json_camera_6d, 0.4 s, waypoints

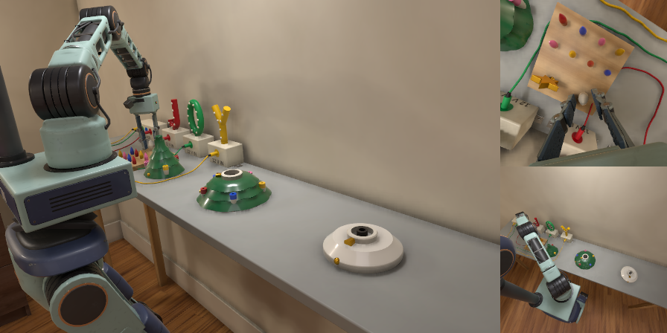R -374 -87 1559, 9 94 32, -98 4 17, 38. Base. Camera 438, -8 -94 -32
{"arm": {"position": [-0.374, -0.087, 1.559], "rotation": [-0.152, 0.336, -0.930, -0.984, 0.037, 0.174], "gripper": 0.038}, "base": [0.000, 0.000, 0.000]}

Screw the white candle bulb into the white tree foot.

{"arm": {"position": [-0.375, -0.088, 1.559], "rotation": [-0.152, 0.341, -0.928, -0.985, 0.031, 0.172], "gripper": 0.016}, "base": [0.000, 0.000, 0.000]}
